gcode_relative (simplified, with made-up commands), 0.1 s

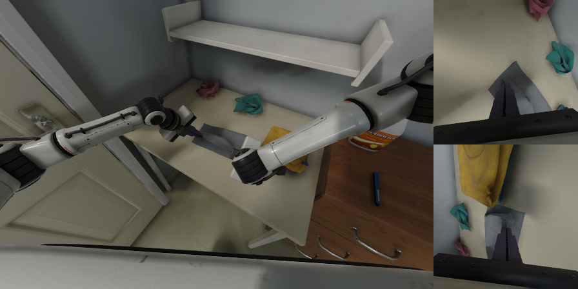R 475 -80 845, 65 -8 -75, -69 34 -64, 2. L 575 113 841, 46 -34 -82, 47 -70 55, 2. Base. Head 3 52. Camera 145 4 1311, 62 3 -78, 5 -100 0

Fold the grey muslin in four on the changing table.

T1 G91 G1 X-0.9 Y0.2 Z-1.7 A0.0 B0.0 C0.0 S2.3
T2 G91 G1 X-0.5 Y0.8 Z-1.1 A0.0 B0.0 C0.0 S5.5
